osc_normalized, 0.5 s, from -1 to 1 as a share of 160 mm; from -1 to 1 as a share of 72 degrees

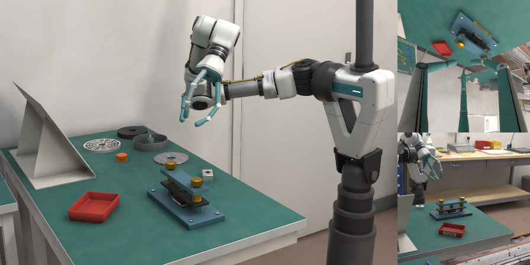R 599 -147 232, 63 23 -74, -13 97 20, 40, tips 0 -26 199, 23 13 200, -22 13 200. Camera 1344 970 607, -55 -78 -30, -82 57 -1

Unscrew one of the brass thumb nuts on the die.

[0.143, 0.019, -0.159, -0.097, 0.265, -0.002, 0.54, 0.000, 0.000, 0.000, 0.000, 0.000, 0.000, 0.000, 0.000, 0.000]
